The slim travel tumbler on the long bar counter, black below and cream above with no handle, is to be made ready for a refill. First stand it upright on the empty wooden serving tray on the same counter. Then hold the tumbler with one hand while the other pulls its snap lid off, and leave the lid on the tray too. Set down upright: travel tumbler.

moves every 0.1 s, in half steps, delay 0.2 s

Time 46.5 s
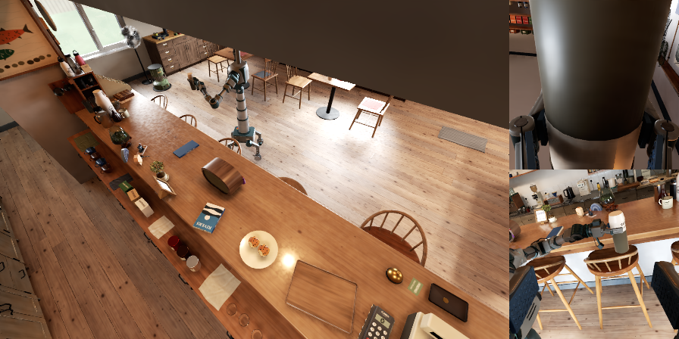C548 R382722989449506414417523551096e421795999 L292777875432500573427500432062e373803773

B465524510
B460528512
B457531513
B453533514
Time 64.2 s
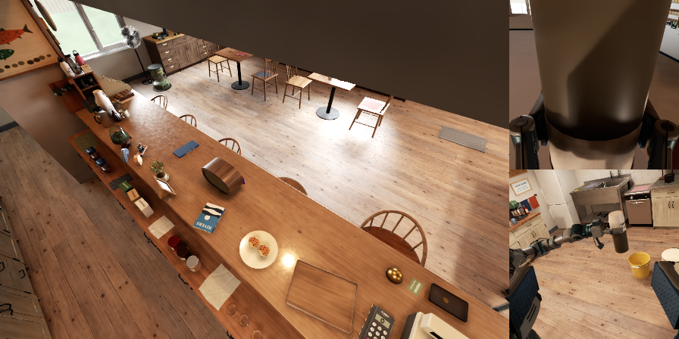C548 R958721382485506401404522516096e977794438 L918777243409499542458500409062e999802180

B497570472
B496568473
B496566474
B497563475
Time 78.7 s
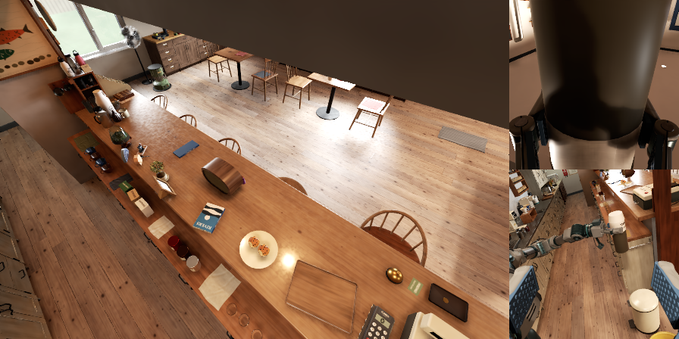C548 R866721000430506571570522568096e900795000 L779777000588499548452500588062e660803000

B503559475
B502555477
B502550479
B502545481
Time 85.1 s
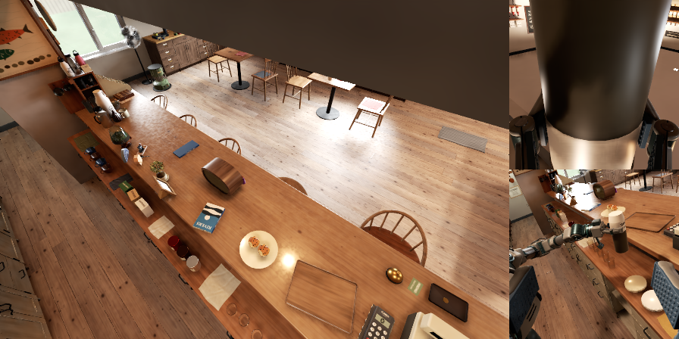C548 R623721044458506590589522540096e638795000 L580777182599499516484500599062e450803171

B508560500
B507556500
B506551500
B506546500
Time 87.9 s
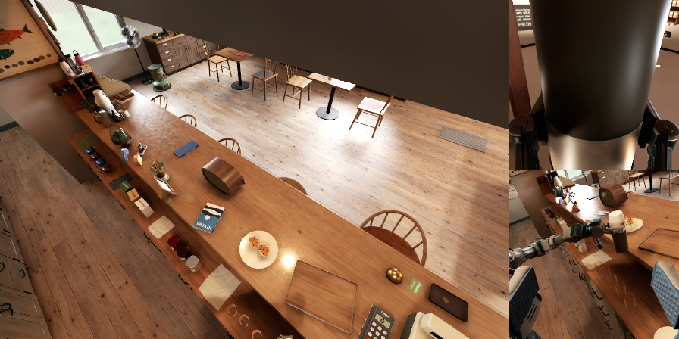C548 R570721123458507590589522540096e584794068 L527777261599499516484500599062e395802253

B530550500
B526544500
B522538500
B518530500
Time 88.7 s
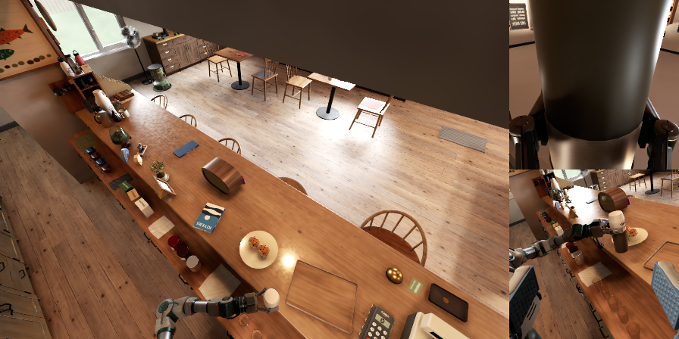C548 R554721168458507591589522540096e569795109 L511777306599499515485501599062e382803294

hold
hold
hold
hold
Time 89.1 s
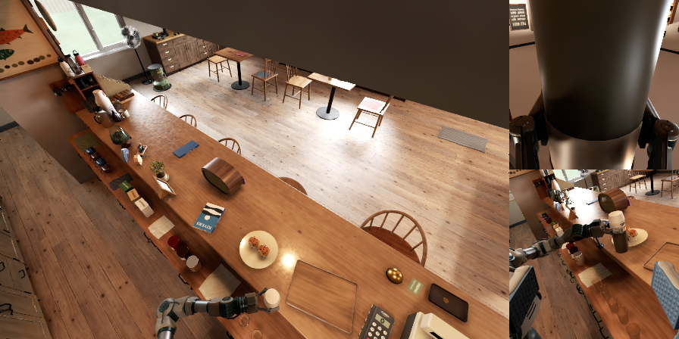C548 R555721167458506591589522540096e569795110 L512777305599499516484500599062e383803295

hold
hold
hold
hold
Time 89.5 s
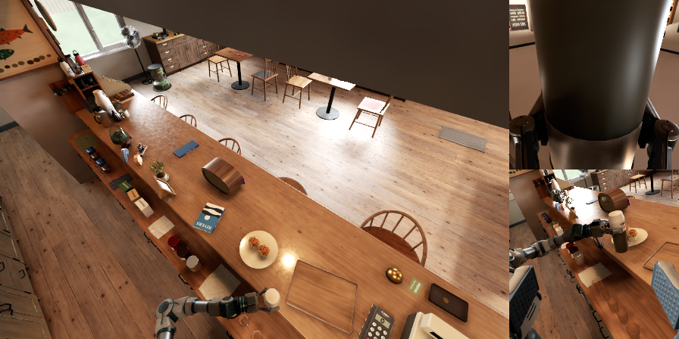C548 R555721167458506590589522540096e569795110 L511777305599499516484500599062e381803295

R499504516498502499492 L508498501
R502512539494506498500 L520502503
R503520565491508495500 L533506507
R507526585489510494500 L540508512500498500500
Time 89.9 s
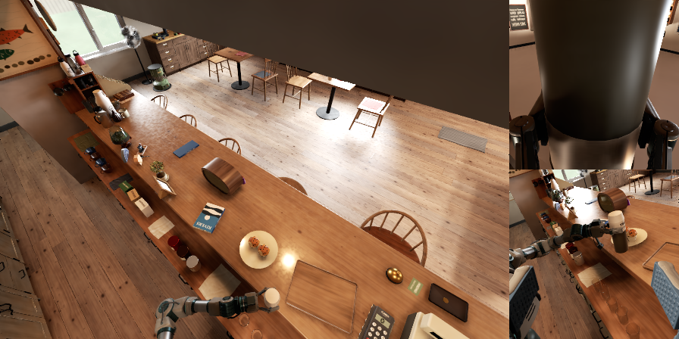C548 R555721169458507591589522539096e569795110 L512777306599499516484500599062e382803295

R507532596489512494500 L548508514
R507534597489514494500 L554512514
R507534597489516494500 L557512513
R509532596489516494500 L555510512500498500500
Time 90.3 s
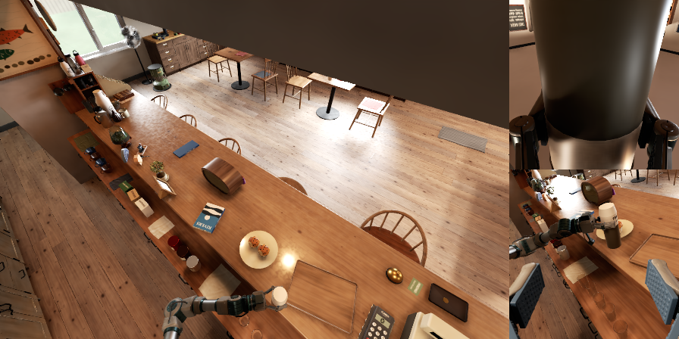C548 R557727186465516592593521531088e569792108 L522779308599499516484500599062e392806296

R509530590489514494500e505432487 L550508513
R508528581491514495500e517458525 L549508512
R509528584491514495500e531494564 L549510512500498500500
R510530594489514496500e539510596 L554512514
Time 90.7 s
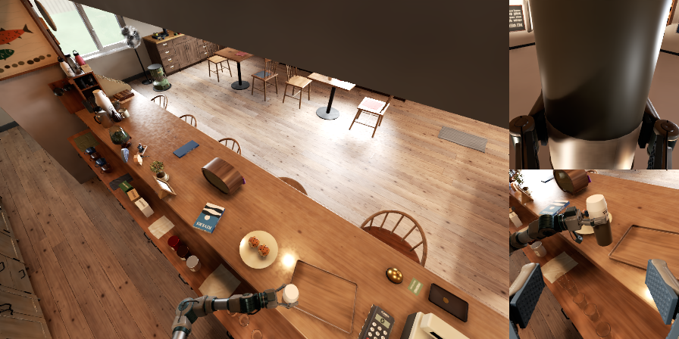C548 R559735208475526593596520520088e570779104 L535783311599499517483500599062e405808296

R508530600489514494500 L558512516
R507530602487514494500 L556510515500498500500
R506530599487516494500 L555508512
R504530599488516492500 L555510512
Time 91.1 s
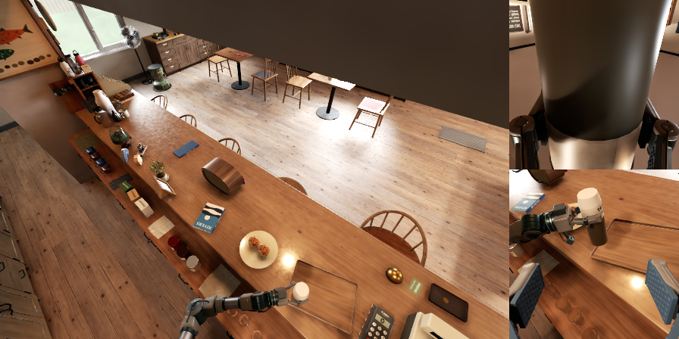C548 R562742229485535592598517510088e577779122 L548786315599499517483500599062e417807296

R507530597490514492500 L552512514500498500500
R508530600489514494500 L547516512
R508530600487514494500 L539520509499498502500
R506530599487516494500 L531520508
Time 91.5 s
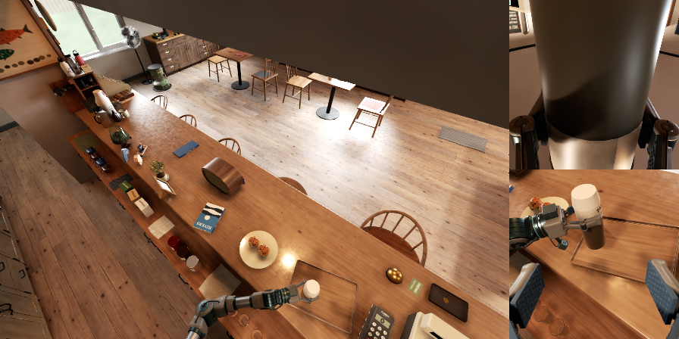C548 R564750251496544590599513498088e580779144 L561789318598499518482500598062e429805294

R506530599488516492500 L523522506
R506530599488514492500 L520522505
R507528597489514494500 L518526504
R507528596489514494500 L516530503
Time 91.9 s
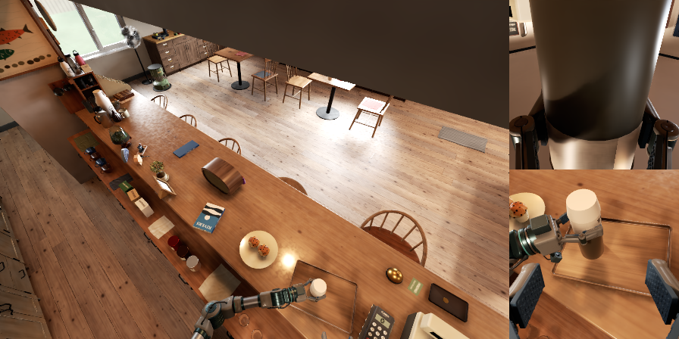C548 R566756270505552585599509488088e578777165 L569794320598500519481500598062e438802292

R506524582492514493500 L514528503
R503516565494512494500 L515526501
R502510543495508496500 L511522498
R500504523 L507516498
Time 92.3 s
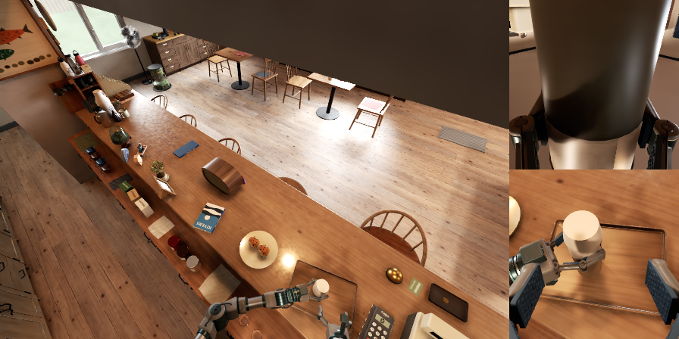C548 R568764294516560578597502478088e571774183 L575802322598500519481500598062e443801290

R499500510501502498500 L503508497
hold
hold
hold
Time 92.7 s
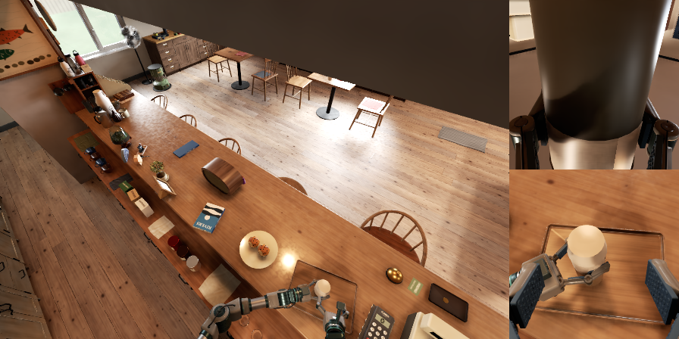C548 R569767301520562576597500474088e568772189 L577807323598500519481500598062e447800288

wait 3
R494494498 L496494494
R492492497 L494494492
hold
R497496497
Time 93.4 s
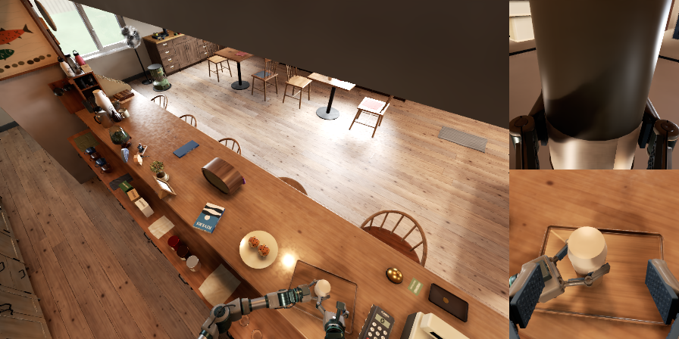C548 R569766301521561576597500474088e568772189 L577807322598500519481500598062e447800288

hold
hold
L497498497
L495502496
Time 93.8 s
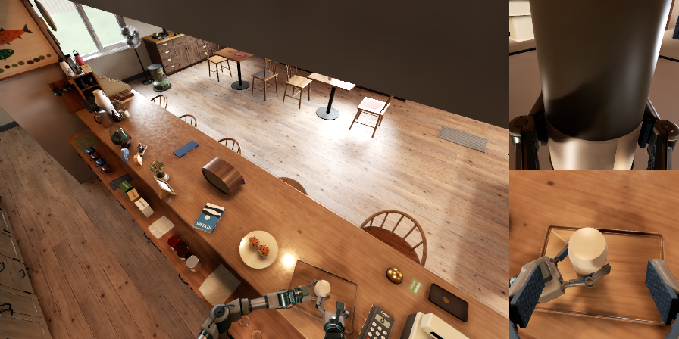C548 R569766301521561576597500474088e568772189 L577807322598500519481500598062e446801288

L496504494
L496504494
L498504495
L496504494
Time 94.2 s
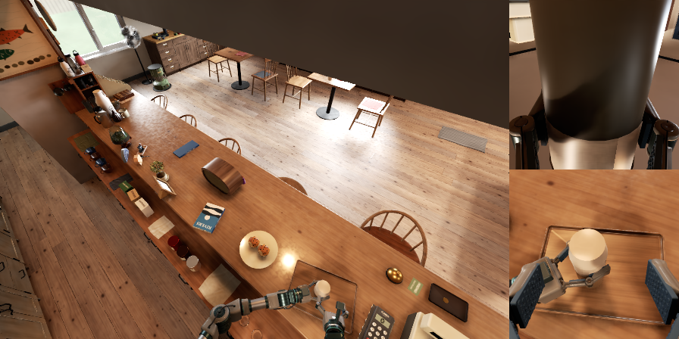C548 R569766301521561576597500474088e568772189 L577808322598500519481500598062e446801288

L496502494
L495504496
L497504497
L497504497
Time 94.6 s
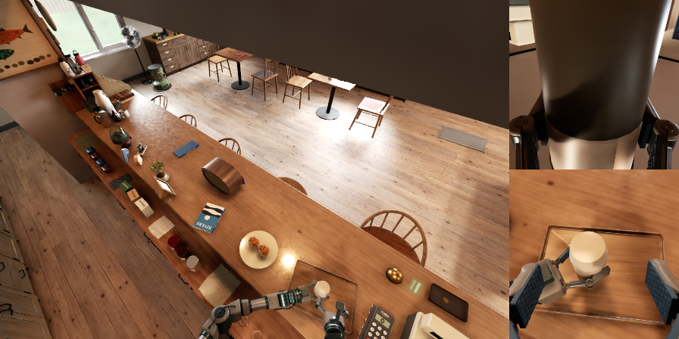C548 R569766301521561576597500474088e568772189 L577810322598500519481500598062e447802287

L495494496
hold
hold
hold
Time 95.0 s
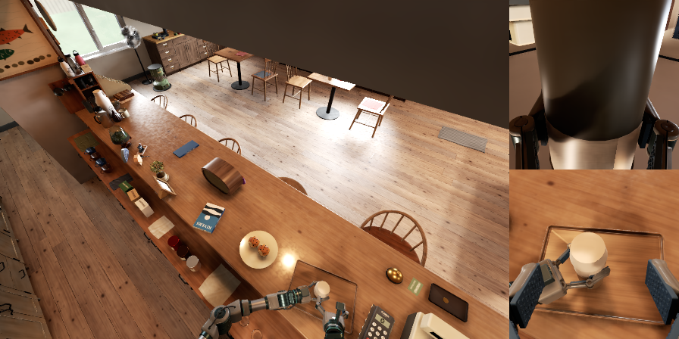C548 R569766301521561576597500474088e568772189 L577810322598500519481500598062e447802287

hold
hold
L497496497500500500532
hold
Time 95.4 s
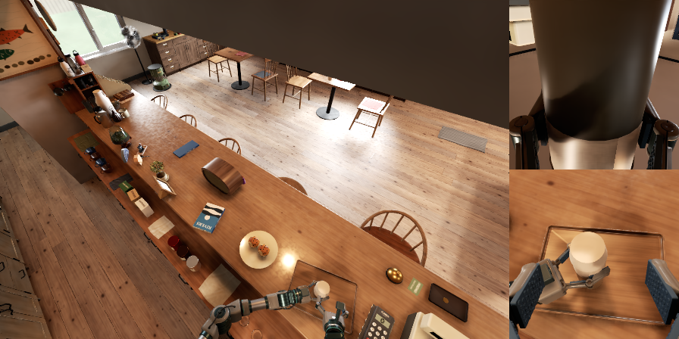C548 R569766301521561576597500474088e568772189 L577810322598500519481500598062e447802287

hold
hold
hold
hold
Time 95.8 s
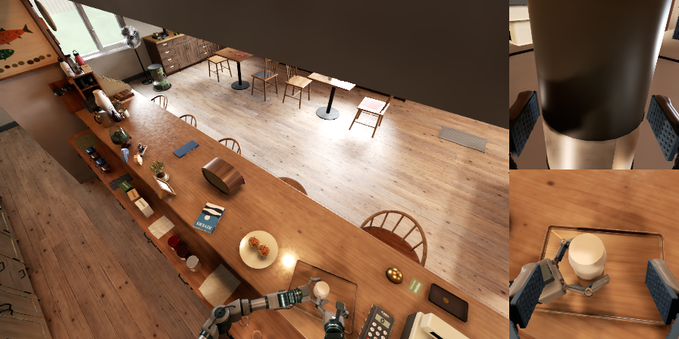C548 R569766301521561576597500474088e568772189 L577810322598500519481500598094e447802287

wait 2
R498518512
R497540527
R497562539
R498574548
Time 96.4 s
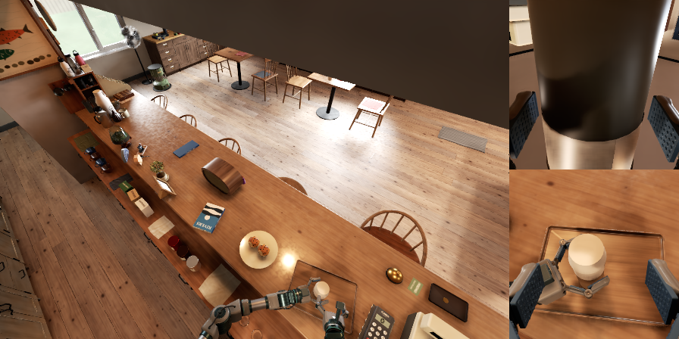C548 R569768302521561576597500474088e568773190 L577810322598500519481500598094e447802287

R498574548
R500566542
R503558535
R505548529
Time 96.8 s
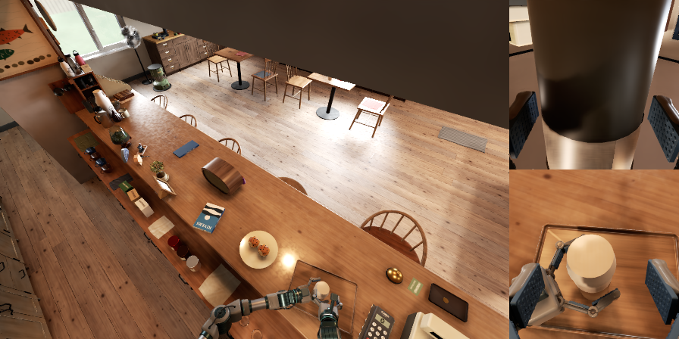C548 R569783312520562576597500474088e563779195 L577810322598500519481500598094e447802287

R503540522
R503532516
R501516509
hold
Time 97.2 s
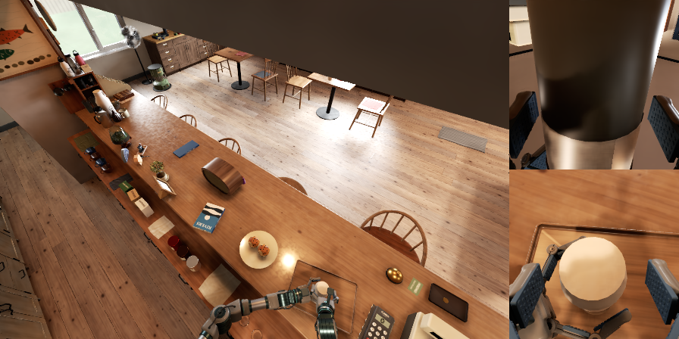C548 R570795319520562576597500474088e559783199 L577810322598500519481500598094e447802287

hold
hold
hold
hold
hold
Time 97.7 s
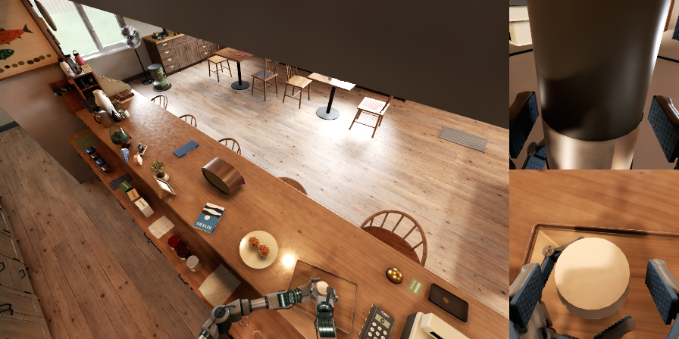C548 R571798321520561576597500474088e558784200 L577810322598500519481500598094e447802287

R499496496
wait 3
R498500499
R497504501500500500460 L496496494500500500460
R496502501500500500460 L496496494500500500460
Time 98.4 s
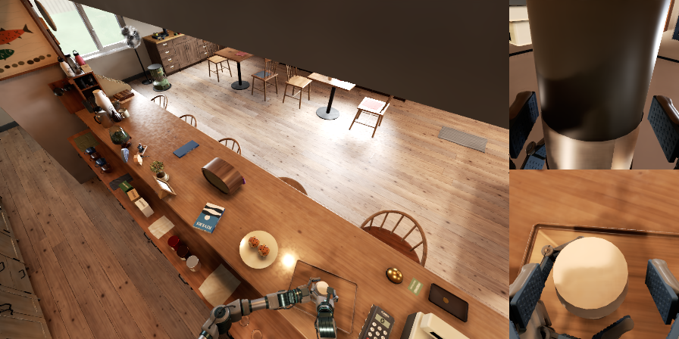C548 R571798320520561576597500474088e559784200 L577810322598500519481500598094e447802287

R496498499500500500460 L497496497501500498460
R497496497500500500460 L497496497501500498460
R499498497500500500490 L497496497500500500460
R499498497500500500490 L497496497500500500490
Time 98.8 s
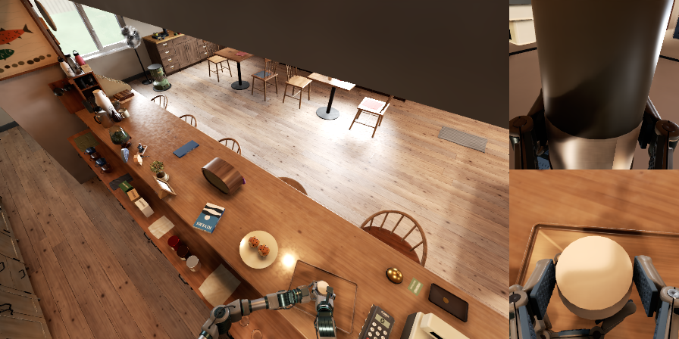C548 R571798321520561576597500474069e558785201 L577810322598500519481500598063e447802287

R498496495500500500490 L497496497500500500490
R498486495 L497496497500500500490
R498474495
R498462495
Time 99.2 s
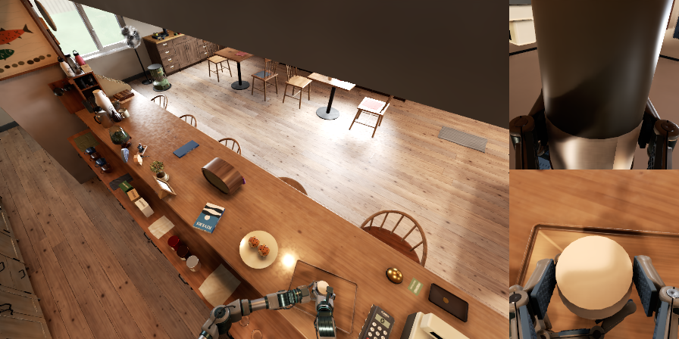C548 R571798321521561576597500474068e558785201 L577810322598500519481500598062e447802287

R497458497
R496472499
R498488499
hold
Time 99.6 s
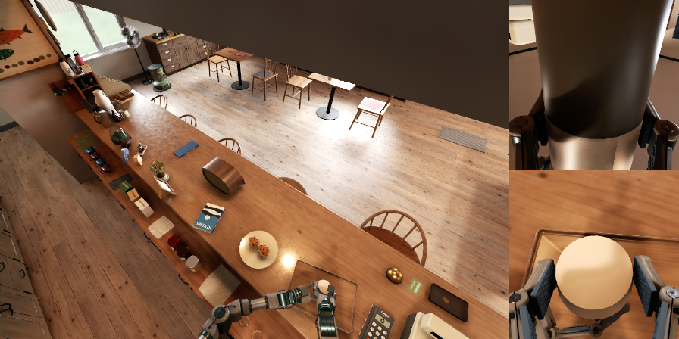C548 R571791321520561576597500474068e558781201 L577810322598500519481500598062e447802287

hold
hold
R497496497
L498496493
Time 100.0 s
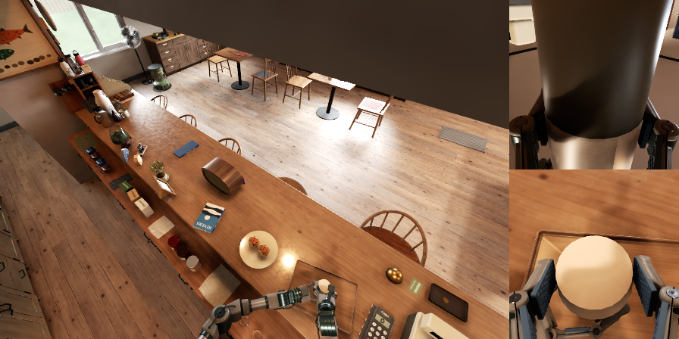C548 R571791321520561576597500474068e558780202 L577810322598500519481500598062e447802287

hold
hold
hold
R515496486 L498496495500500500532
R534496474
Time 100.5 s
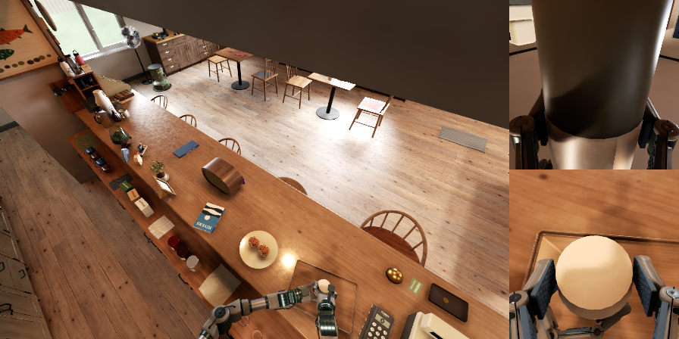C548 R571791321520561576597500474068e558780202 L577810322598500519481500598062e447802287

R553496463500500500500
R565498457
R573504453
R571512453
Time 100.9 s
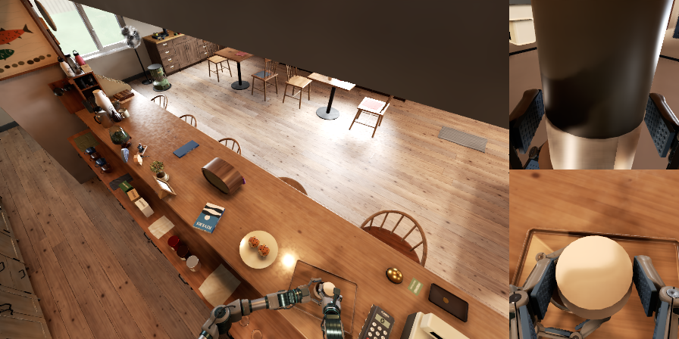C548 R577791317521561576597500474068e561781198 L577810322598500519481500598093e447802287

R558534461
R541554472 L493496496
R520568484 L477488492
R508574490 L456476487
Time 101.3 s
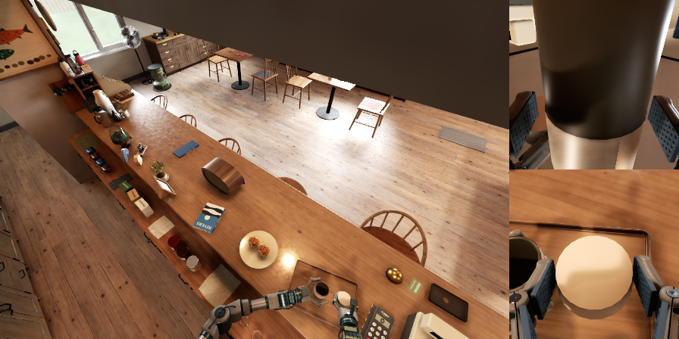C548 R593795308520562576597500474068e567783190 L577810322598500519481500598094e447802287

R499576496 L436464484
R497574497 L421454484
R497576497 L415450482
R499576496 L416448480
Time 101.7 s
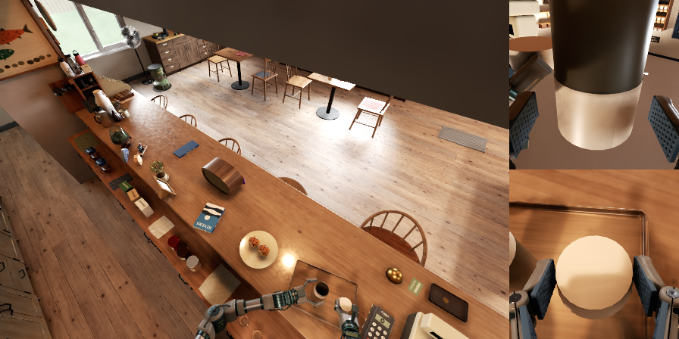C548 R597812306520561576597500474068e567791186 L569806320598500519481500598094e437808289

R501570496 L418446480
R501560496 L420446481
R499542496 L426450483
R498526495 L434454484
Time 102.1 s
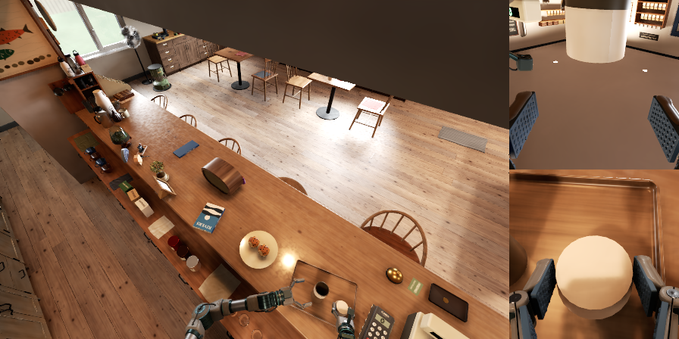C548 R597827305520562576597500474068e564799186 L553796317598500520480500598094e420813292

R498512495 L451464488
L467476491
L485488495
L495494496
